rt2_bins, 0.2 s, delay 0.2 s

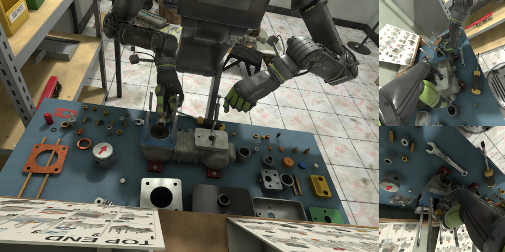R 403 -146 142, 100 -3 -6, -5 38 -92, 11, tips 15 33 124, 24 60 125, 6 59 125, -10 43 56, -22 42 51. L 369 74 182, 0 0 -100, -31 95 0, 39, tips 15 -10 124, 15 -84 125, 7 -43 74, -10 -40 66, -21 -39 60. Base. Camera 892 -154 662, -66 13 -74, -1 98 18

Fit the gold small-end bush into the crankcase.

0 129 128 128 128 128 128 255 128 128 128 128 128 128 128 128 128 128 128 128 128 128 128 128 128 128 128 128 128 151 128 128 128 128 128 128 128 128 128 128 128 128 128 128 128 128 128 128
